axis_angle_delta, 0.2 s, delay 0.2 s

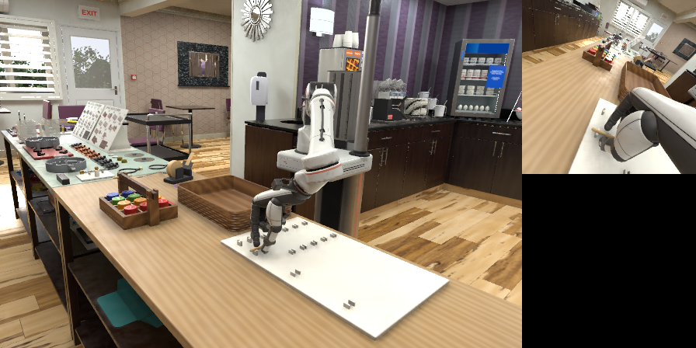R 678 307 817, 16 -7 -98, -16 -99 5, 5, tips 21 48 176, 22 85 178, 9 62 105, -14 57 94, -30 55 84. Base. Camera 1314 938 1248, -68 -69 -25, -72 70 3

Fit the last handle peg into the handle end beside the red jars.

position: 0.1 0.0 -0.3; rotation: 0.74 -0.30 0.60 0.1; gripper: 0.0; thumb: 0.0 0.1 0.1; index: 0.0 -0.1 0.1; middle: -0.1 0.0 0.0; ring: 0.0 0.0 0.0; little: 0.1 0.0 0.0
base: 0.0 0.0 0.0
